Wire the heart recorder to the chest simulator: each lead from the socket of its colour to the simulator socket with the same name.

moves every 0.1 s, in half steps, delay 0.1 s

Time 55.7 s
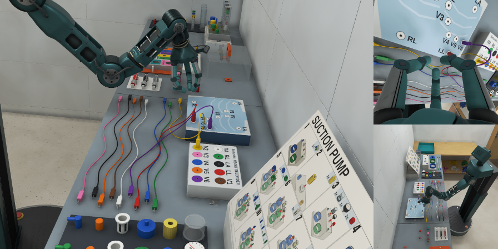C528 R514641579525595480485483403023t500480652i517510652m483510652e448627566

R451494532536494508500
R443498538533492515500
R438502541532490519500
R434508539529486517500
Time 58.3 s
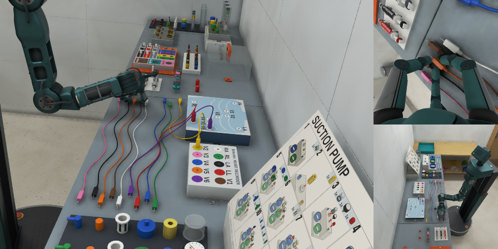C528 R464670610502581559497559419022t500481652i516510652m483510652e398650557

R500510500t500505500i497498500m503498500
R500510500t500505500i501501501m498501501
Rt500505500
R500512500t500505500m498501501
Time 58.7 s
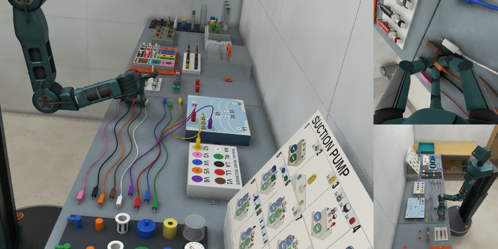C528 R464671610503581559497559419011t500488652i513507652m487508652e398650557

Rt500501500i500500501m499500501
Rt500508495i490494495m509495495
R500506502t500506496i493496497m507496497
R500498502t500507497i493496497m507496497
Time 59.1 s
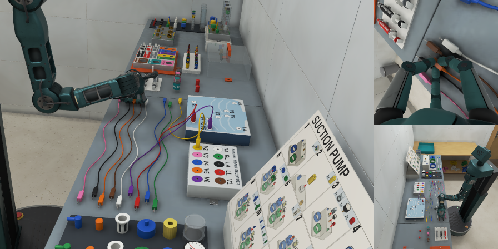C528 R464671610503580559497559420009t500490652i512507652m488507651e398650557

R500486500t500507497i492495496m508495497
R500476500t500506497i490494495m509495495
R500470500t500505497i489494494m510494494
R500470500i489493494m511493494
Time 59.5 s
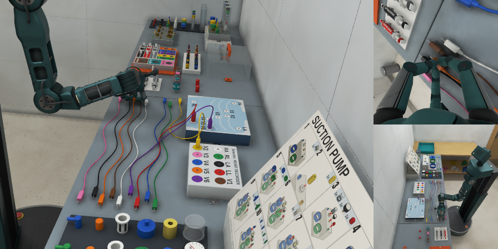C528 R464668610502581559497559419005t500496650i512507652m488507652e398650557

R500480500t500505497i487493493m512493493
Rt500505497i486492492m513492493
Rt500506497m514492492
Rt500506497i485491491m515491491
